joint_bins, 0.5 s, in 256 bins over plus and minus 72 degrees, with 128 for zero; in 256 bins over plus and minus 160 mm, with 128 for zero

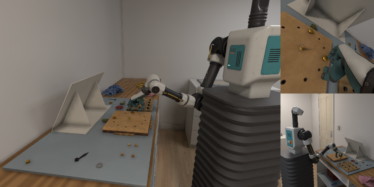R joints 13 -1 104 -19 -83 27, 490 -277 54, 1 0 -100, 86 -50 1, 18, tips 17 24 106, 16 71 113, 6 44 74, -9 40 66, -21 39 60. Torso joints 390. Base. Camera 635 620 434, -18 -94 -28, -98 19 0

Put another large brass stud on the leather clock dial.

124 167 125 165 134 139 49 128 128 128 129 126 123 128 128 128 128 128 128 128 128 128 128 128 128 128
